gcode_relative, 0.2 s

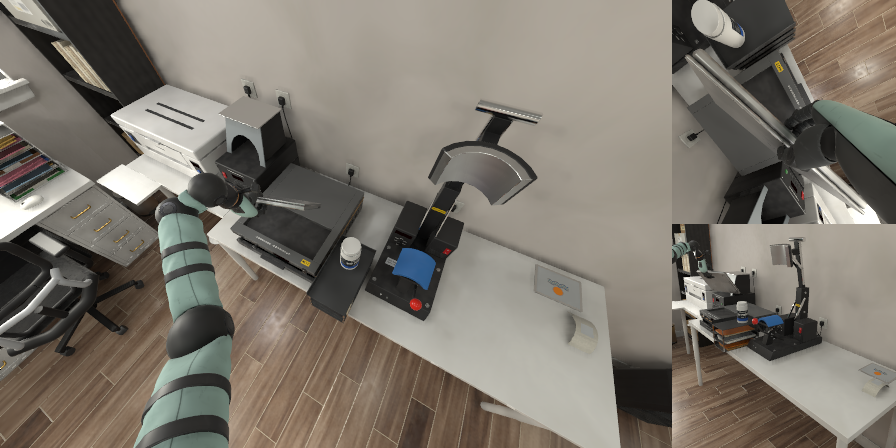R 554 476 513, 85 36 -39, -34 -18 -92, 21, tips 16 53 121, 24 90 125, 5 88 125, -14 85 121, -36 83 110. Base. Head 29 57. Camera 260 33 1073, 47 26 -84, 48 -88 0

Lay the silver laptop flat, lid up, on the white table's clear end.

G91 G1 X0.2 Y0.2 Z0.5 A0.0 B0.0 C0.0 S5.6
M100 (base) -2.6 -1.2 0.0
